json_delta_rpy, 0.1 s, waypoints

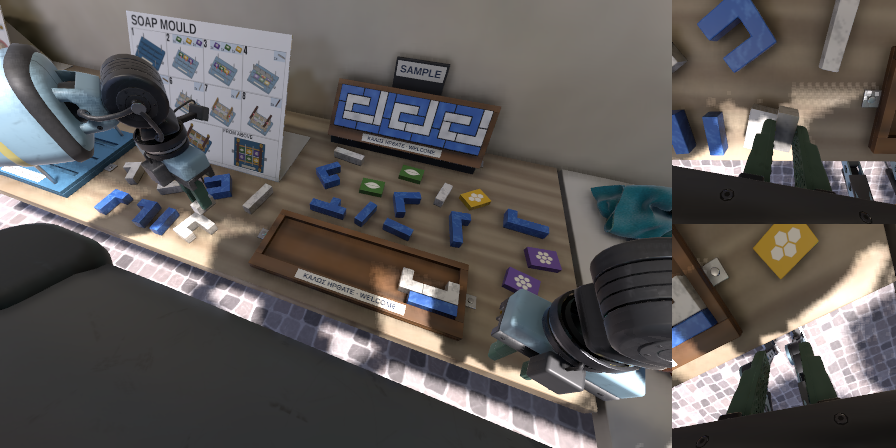R 323 -166 934, 1 -1 -100, -23 -97 0, 30. L 407 396 941, 1 1 -100, -21 -98 -1, 18. Base. Head 21 53. Camera 172 26 1328, 56 21 -80, 36 -93 0

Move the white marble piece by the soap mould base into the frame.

{"right": {"position": {"x": -0.1, "y": -0.1, "z": -0.5}, "rotation": {"roll": 0.0, "pitch": 0.4, "yaw": -0.4}}, "left": {"position": {"x": 8.8, "y": -87.9, "z": -1.3}, "rotation": {"roll": 0.0, "pitch": 0.2, "yaw": -1.4}, "grip": 0.09}, "base": {"forward": -0.2, "left": 0.2, "turn_left": 0.0}, "head": {"pan": -0.4, "tilt": -0.1}}
